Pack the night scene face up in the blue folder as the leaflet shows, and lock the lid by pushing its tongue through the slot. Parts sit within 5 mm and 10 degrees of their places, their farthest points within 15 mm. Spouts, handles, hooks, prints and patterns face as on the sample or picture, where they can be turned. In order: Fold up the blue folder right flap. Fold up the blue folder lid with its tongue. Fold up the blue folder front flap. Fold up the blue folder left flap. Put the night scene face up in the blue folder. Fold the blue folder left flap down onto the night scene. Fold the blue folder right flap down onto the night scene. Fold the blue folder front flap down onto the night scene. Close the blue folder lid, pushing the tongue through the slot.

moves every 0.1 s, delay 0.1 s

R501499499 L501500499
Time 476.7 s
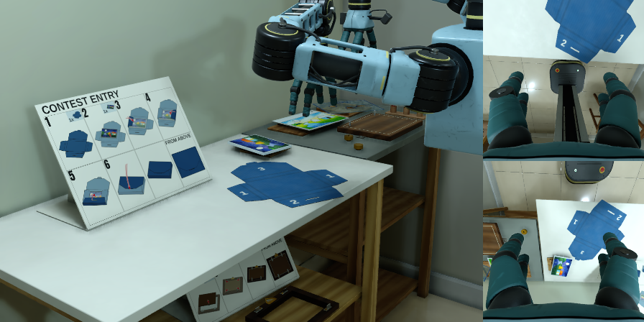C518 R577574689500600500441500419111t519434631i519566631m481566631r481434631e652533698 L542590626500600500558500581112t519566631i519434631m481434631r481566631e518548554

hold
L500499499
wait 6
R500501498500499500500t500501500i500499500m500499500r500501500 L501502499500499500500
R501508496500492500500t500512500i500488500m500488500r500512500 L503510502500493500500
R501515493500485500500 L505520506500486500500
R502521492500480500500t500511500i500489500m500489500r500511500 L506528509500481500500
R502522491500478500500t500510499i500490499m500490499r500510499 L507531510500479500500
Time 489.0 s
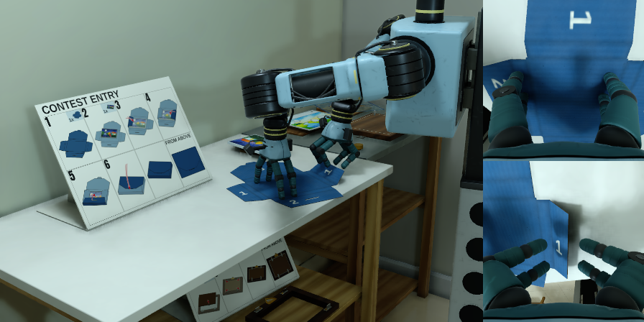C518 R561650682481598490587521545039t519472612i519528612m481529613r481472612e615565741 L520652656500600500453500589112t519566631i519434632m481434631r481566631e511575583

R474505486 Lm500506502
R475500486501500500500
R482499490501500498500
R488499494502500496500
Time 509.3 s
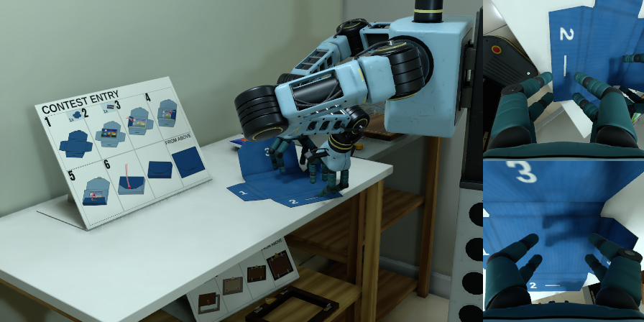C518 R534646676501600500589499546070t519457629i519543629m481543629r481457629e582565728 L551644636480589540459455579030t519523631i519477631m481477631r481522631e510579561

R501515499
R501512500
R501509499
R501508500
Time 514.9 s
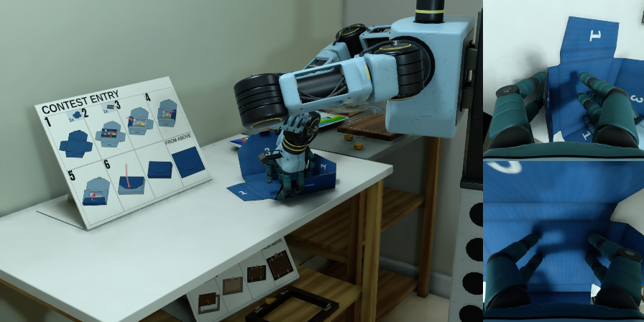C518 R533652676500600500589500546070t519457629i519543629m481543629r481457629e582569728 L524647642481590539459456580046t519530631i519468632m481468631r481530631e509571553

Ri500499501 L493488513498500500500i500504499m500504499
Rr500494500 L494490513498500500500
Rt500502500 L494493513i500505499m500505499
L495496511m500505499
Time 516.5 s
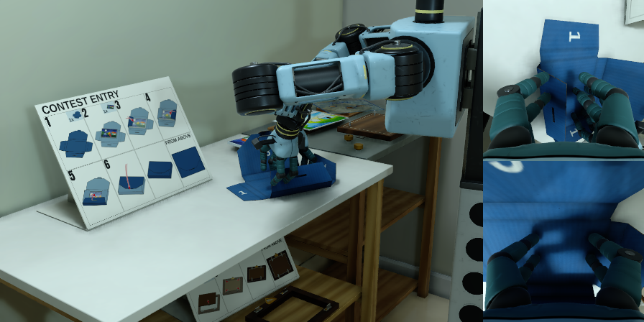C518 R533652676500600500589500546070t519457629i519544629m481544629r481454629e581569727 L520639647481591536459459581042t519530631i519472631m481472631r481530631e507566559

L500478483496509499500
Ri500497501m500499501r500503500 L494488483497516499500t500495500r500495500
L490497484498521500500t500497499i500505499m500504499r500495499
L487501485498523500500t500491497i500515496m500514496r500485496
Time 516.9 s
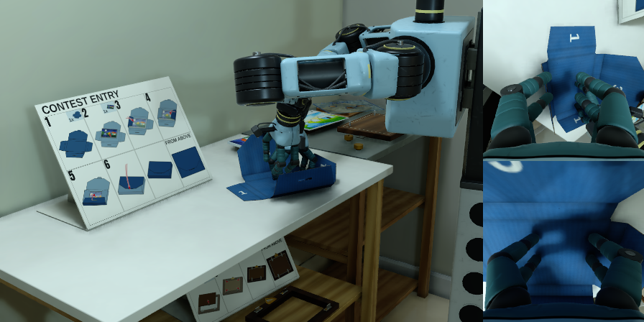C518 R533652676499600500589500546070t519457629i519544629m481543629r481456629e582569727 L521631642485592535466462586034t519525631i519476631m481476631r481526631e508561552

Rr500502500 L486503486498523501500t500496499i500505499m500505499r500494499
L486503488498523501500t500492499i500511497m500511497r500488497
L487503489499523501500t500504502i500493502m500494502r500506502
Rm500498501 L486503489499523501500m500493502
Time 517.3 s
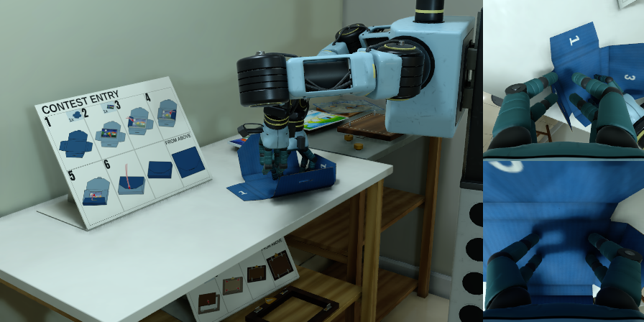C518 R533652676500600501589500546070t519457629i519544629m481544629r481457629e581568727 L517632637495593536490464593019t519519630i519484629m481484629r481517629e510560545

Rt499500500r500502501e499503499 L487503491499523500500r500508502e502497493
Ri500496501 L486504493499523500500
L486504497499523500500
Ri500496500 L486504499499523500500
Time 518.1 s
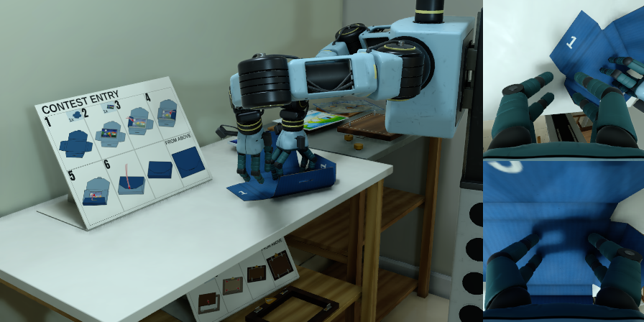C518 R533652676500600500589500546070t518457629i519543629m481543629r481457629e581568727 L508635633514594532540465585030t519523631i519478631m481477631r481523631e510561544

L485506514500523500500
L485506517500523499500
L484506519501523499500
L485506520501523499500
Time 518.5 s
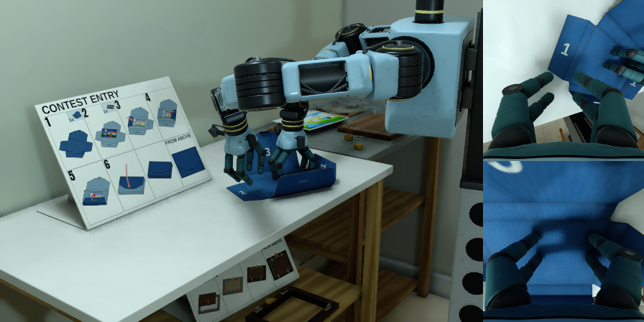C518 R533652676500600500589500546070t519457629i519543629m481543629r481457629e581568727 L502637637523594527561465571030t519523631i519477631m481477631r481523631e508564552

L485507521501523499500
Rt500500501 L486508520501522499500
L489514516502518497500
L493519512503512496500
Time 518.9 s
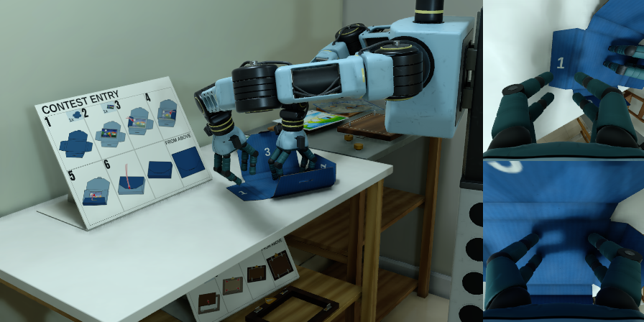C518 R533652676500600500589500546070t519457629i519543629m481543629r481457629e581568728 L497639644531593520577463551030t519523631i519477631m481477631r481523631e507568565

L496517507503507496500
L498511503
hold
L500501500
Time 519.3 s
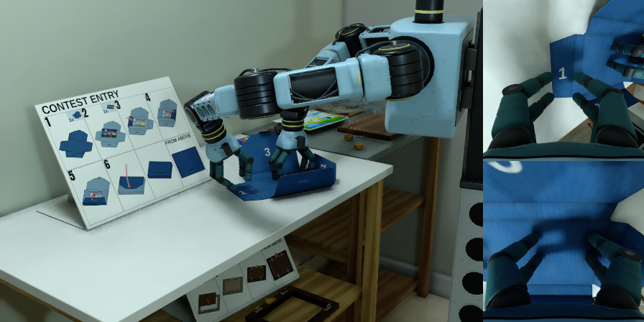C518 R533652676500600500589500546069t519457630i519543629m481543629r481457629e582568728 L495644647538591519581458541030t519523631i519477631m481477631r481523631e508573572

hold
Rm500498500
hold
Rt499500500
L500505501500500499500
Rm500498501r500502500 L501513502501500497500
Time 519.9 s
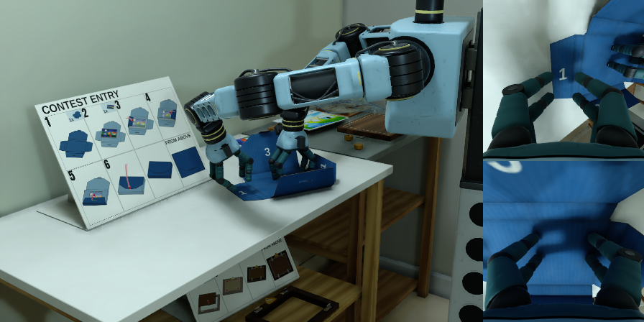C518 R533652676499600500589501546069t519457630i519543629m481543629r481457629e582568728 L495645647538591520581458541030t519523631i519477631m481477631r481523631e508573572

L503517503
Ri500497501 L505514504501500498500
L508508504
L509503505
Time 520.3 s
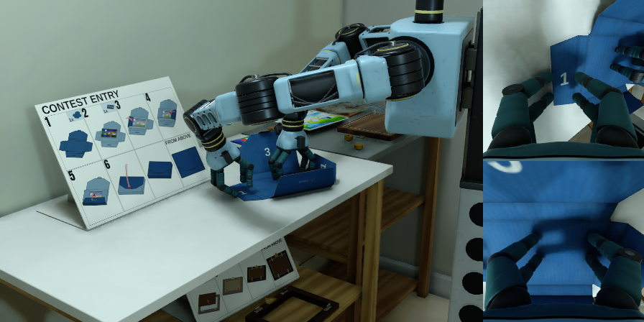C518 R533652676500600500589500546069t518457629i519543629m481543629r481457629e581568728 L496649648540589520580455540030t519523631i519478631m481477631r481523631e509576574

L509501504i500499500
Rt500499500 L507501503
Rm500497501 L505500502
Rt500499500 L504497501
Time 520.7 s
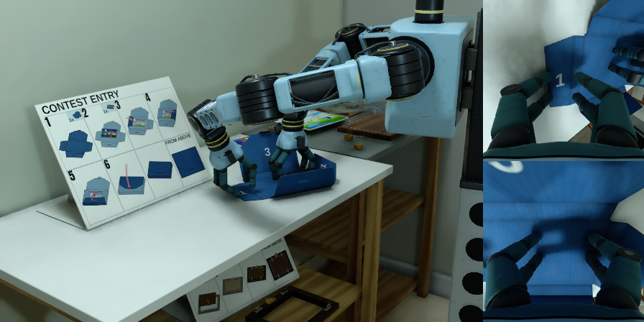C518 R533652676500600500589500546069t518457629i519543629m481543629r481457629e581568727 L498649649540590520580455541032t519523631i519475631m481475631r481523631e509576574

L504492502
L505486502i500503500m500503500
L507482503i500504500m500505500e497489499
Rt501499500 L510482505i500506499
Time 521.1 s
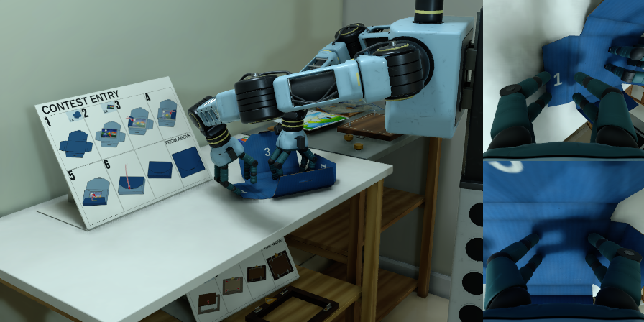C518 R533652676500600500589500546069t518457629i519543629m481543629r481457629e581568727 L499646650540589520580455541034t519523631i519473632m481473632r481523631e509575573

Ri500497500 L513484506i500507499m500507499
L516487508i500508499m500509499
Rr500501501 L518490509i500509498m500510498
L520494510i500509498
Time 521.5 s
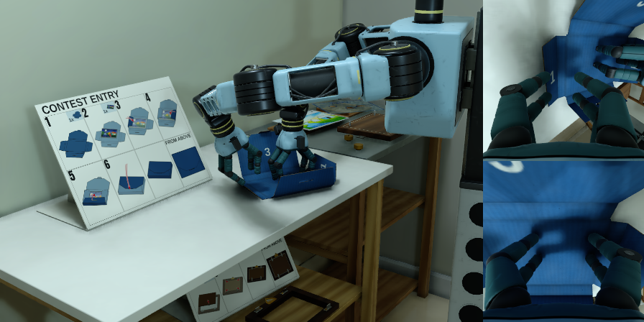C518 R533652676500600500589500546070t519457629i519543629m481544629r481457629e581568727 L502640651539590520580456541033t519523631i519474632m481474632r481523631e508571572

Rm500496500 L518498509m500508499
Rt500500501 L513500506m500499500
L502498501500500501500t500507500i500491502m500489501r500507500
Rr500502501 L489493494498500504500i500488502m500486501
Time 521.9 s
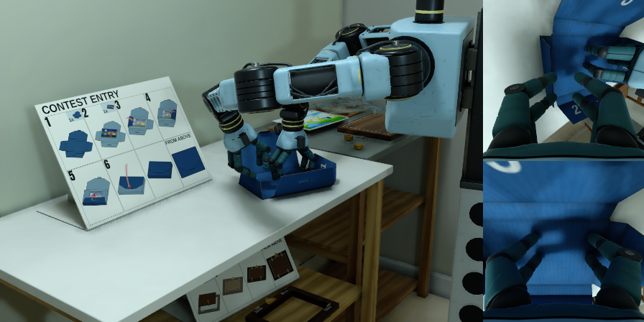C518 R533652676500600500589500546070t519456629i519542629m481543629r481456629e581568727 L507639654540589520580455540024t519523631i519483629m481481630r481523631e508570573

L478496489496500507500i500486502m500486501
Ri500498501 L472507486495500508500m500491500
Rm500497501 L476521485i500496500m500498500
Rt499501500i500499501 L486531485500500500500m500502500
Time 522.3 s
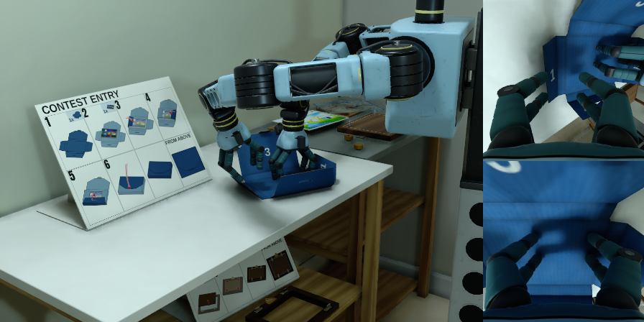C518 R533652676500600500589500546070t519456630i519542629m481543629r481456629e582568728 L500639650533593517583463542044t519530631i519470632m481467631r481529631e508568572

L502530487503500495500
Rr500502501 L518521493504500492500
L529510497504500493500
Rt500501500 L532501500
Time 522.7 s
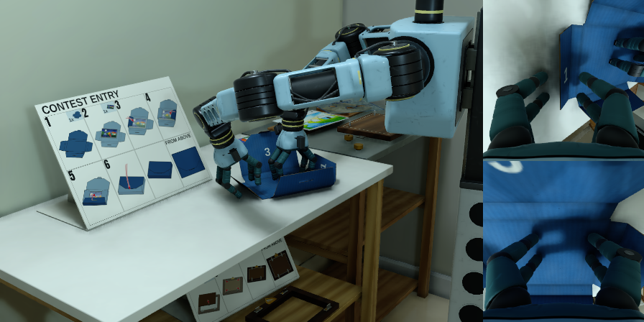C518 R533652676500600500589500546070t518457629i519543629m481543629r481457629e581568728 L501648647538591519581458541045t519530631i519470631m481469631r481530631e508573570

L528498499
L520498498
L512498498500500499500
L508496500
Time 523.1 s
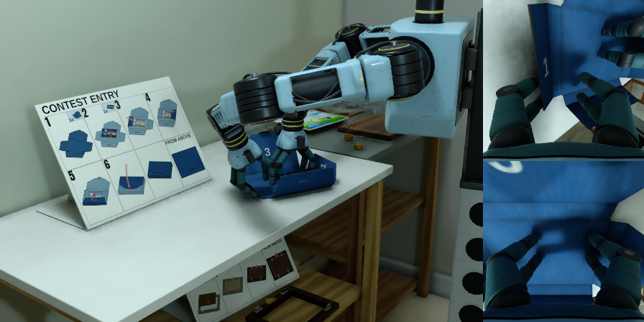C518 R533652676500600500589500546070t518457629i519543629m481543629r481457629e581568727 L510648646540589521580455540045t519530631i519469631m481470631r481530631e508573566

L507493502i500501500
Rr500502500 L508490504
L510489505
L512489506m500502499
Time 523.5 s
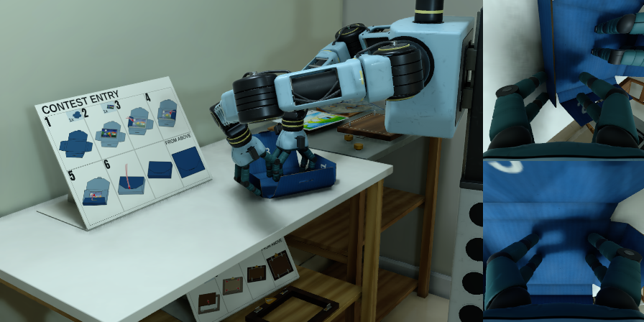C518 R533652676500600500589500546070t518457629i519543629m481543629r481457629e581568728 L513645647540589521579455540045t519530631i519469631m481469631r481530631e508573565

Rm500496500 L512491506i500502500e499493504
Ri500498500 L511494506m500503499
L510497505
L508499504i500503499
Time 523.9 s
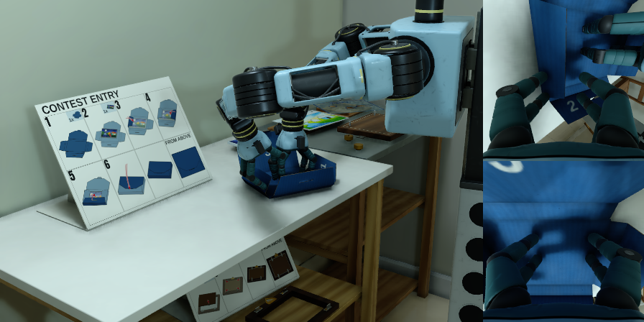C518 R533652676500600500589500546070t518457629i519543629m481543629r481457629e581568727 L516642649540589521579455540045t519530631i519469631m481470631r481530631e508570566

L506500503
Lm500500501
Rr500501501 L501495501
L499485499
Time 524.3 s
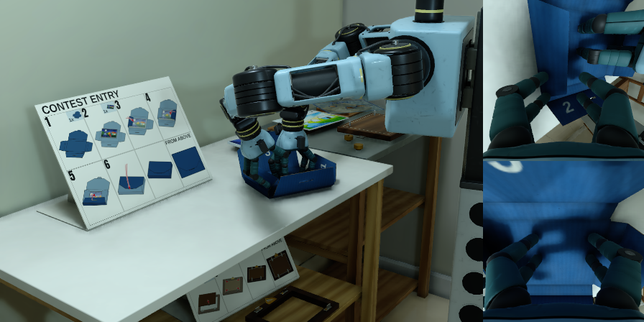C518 R533652676500600500589500546070t518457629i519543629m481543629r481457629e581568727 L518642650540589521579455541043t519530631i519471631m481471631r481530631e508570566

L492476496i500499500
L483472492
Rt501502501i500499501 L473479486t500488500i500511501m500512500r500488500
Rr500502501 L464491481500500499500m500513500
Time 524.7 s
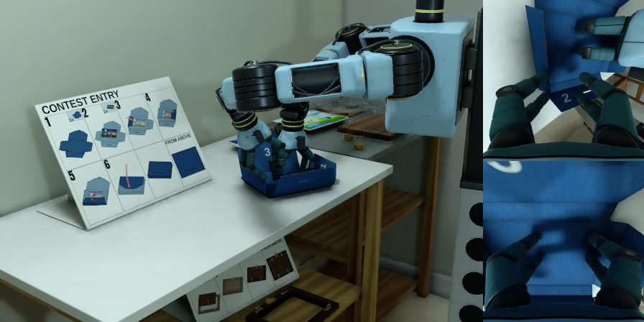C518 R533652676500600500589500546070t518457629i519543629m481543629r481457629e581568727 L515635648540589521579455540043t519530631i519471631m481470632r481530631e507567564

R502502500m500496501 L459505478500500498500t500488500i500511501m500512500r500488500
R502492500 L459513478t500496499i500506499m500508498r500493499
R502477500500501499500 L463517480t500488496i500517494m500518493r500482494
R504461500500504500500t500501500m500499500r500501500 L468518483t500496499i500507498m500506498r500495498
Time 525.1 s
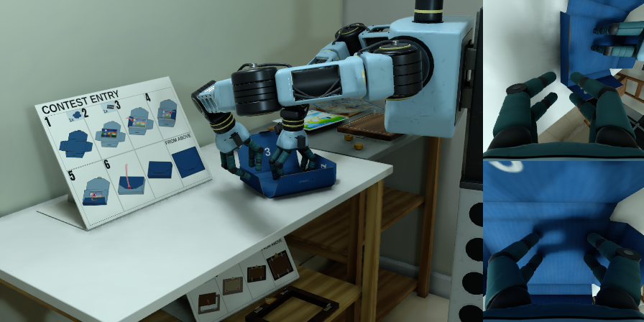C518 R533651676500600500589500546068t519458630i519542630m481540630r481458630e582568728 L501636641542588521578453540019t519517631i519482631m481484631r481517631e507568561

R507450500500507500500t499499499i500501499m500503499r500499499 L478515486t500492497i500513495m500512495r500488495
R509446499500511500500 L487509492t500505502i500494503m500492503r500507503
R509449500500512500500 Li500493503m500492503
R508456500500511499500r500499500
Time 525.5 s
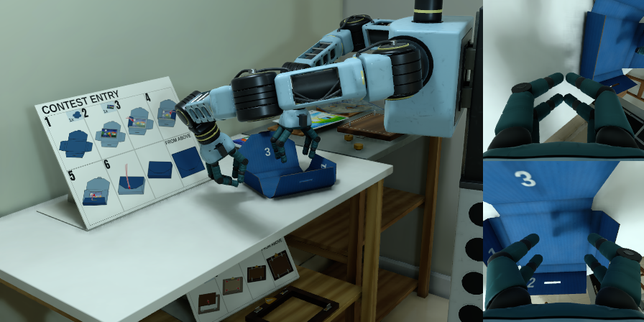C518 R535635676499600500592501538069t518458629i519543629m481542629r481458629e585562730 L493640637542588521578453540006t519512629i519491629m481491628r481510629e508571561

R507467500500508499500m500501500 Lt500502501
R504480500500505499500
hold
R501497499
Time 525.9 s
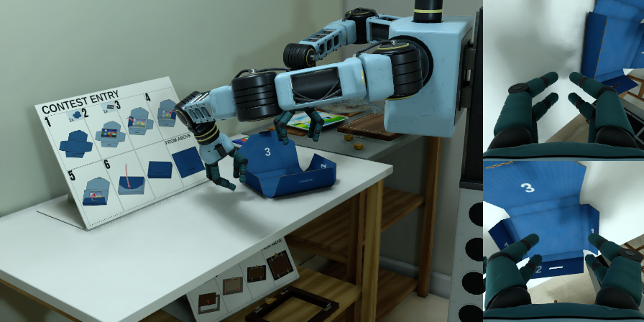C518 R537624676500600500596500530069t518457629i519543629m481543629r481457629e587557732 L493641637542588521579453540016t519516631i519484631m481484631r481516631e508571562

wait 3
R501500500
hold
R502500500 L502499499
hold
Re500497500
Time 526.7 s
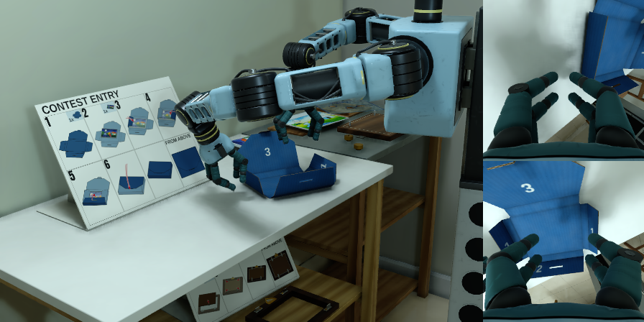C518 R537624676500600500596500529069t518457629i519543629m481543629r481457629e587556732 L493641637542588521579453540016t519516631i519484631m481484631r481516631e508571561

L502500499
hold
hold
hold
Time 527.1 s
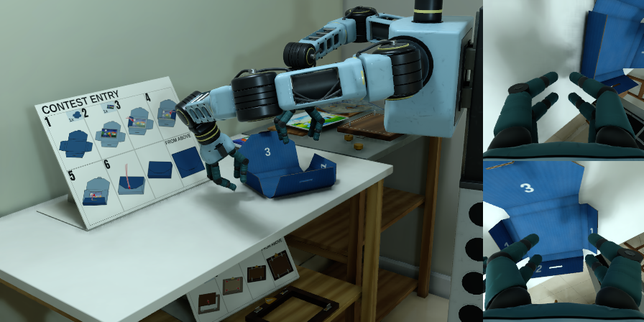C518 R537624676500600500596500529069t518457629i519543629m481543629r481457629e587556732 L494641636542588521579453540016t519516631i519484631m481484631r481516631e508571561

Rt500497501i500503501m500503501r500497501
Rt500483500i500516500m500516500r500484500
Rt500469496i500533495m500534495r500469495
Rt500458487i500543487m500543487r500459488
Rt500464484i500538483m500538483r500464485
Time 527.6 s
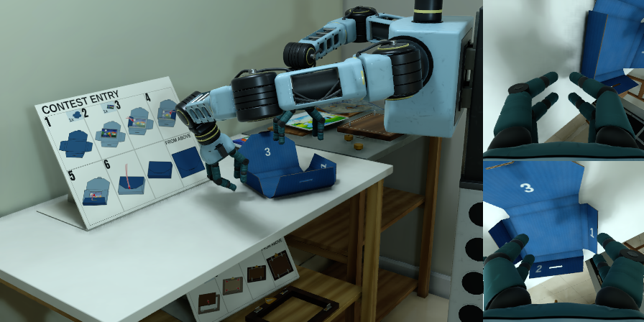C518 R537624676500600500596500529111t518435628i519563629m481563629r481438629e587556732 L494641636542588521579453540016t519516631i519484631m481484631r481516631e508571561

Ri500525486r500474486
Rt500491492
hold
Ri500501499
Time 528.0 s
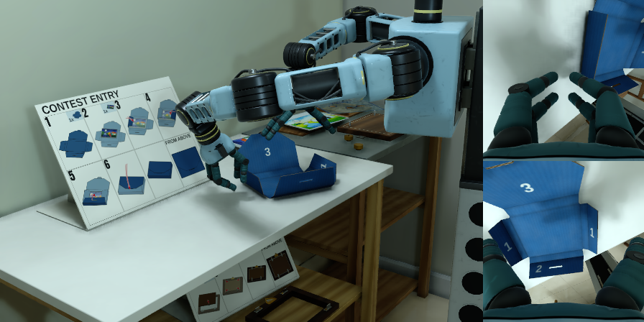C518 R537624676500600500596500529111t518406614i519594613m481592615r481406614e587556732 L494641636542588521579453540016t519516631i519484631m481484631r481516631e508571561

R499498506t500511507i500487509m500488508r500513508
R494494518t500506504i500486509
R488489533t500506503
R483486545t500505503i500497501m500496502r500503501
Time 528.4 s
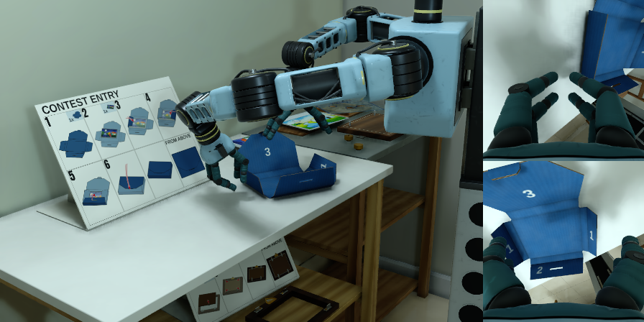C518 R536623679500600500596500529111t518416620i519584620m481583621r481416620e588555733 L494641636542588521579453540016t519516631i519484631m481484631r481516631e508571561

R480485553500499500500i500497501m500497501r500503501
R478486556500497501500t500505503i500493504m500493503r500508504
R478489558501494501500t500501501i500498502m500499501r500502502
R478493558501490501500
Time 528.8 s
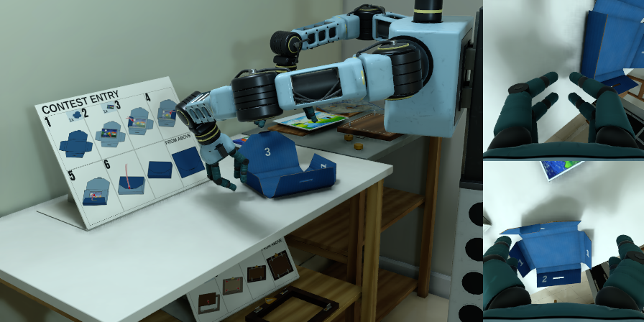C518 R529618697500600499595500531111t518421623i519579623m481578623r481422623e594555735 L494641637542588521579453540016t519516631i519484631m481484631r481516631e508571561

R478496558501487500500i500502499m500502499r500498499
R477499559501486500500
R477500559501485500500
R477501559501484501500
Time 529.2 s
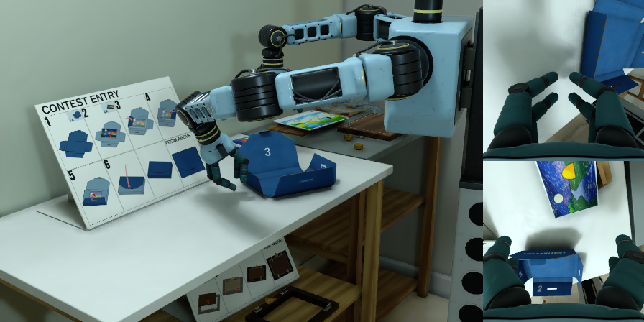C518 R521617717501600499590500545111t518420623i519580623m481579623r481420623e595555736 L494641637542588521579453540016t519516631i519484631m481484631r481516631e508571561

R477501558501484501500
R478503557501485501500
R481510549501487501500
R486521536501490501500
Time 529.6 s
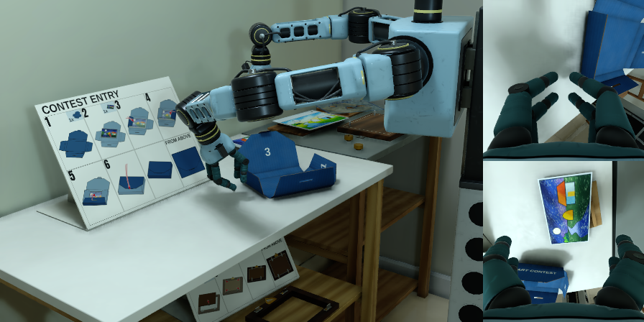C518 R513618737501600499580500560111t518420623i519580623m481579623r481420622e590557733 L494641637542588521579453540016t519516631i519484631m481484631r481516631e508571561

R491531521502493501500
R496538510
R499539502
R501538500
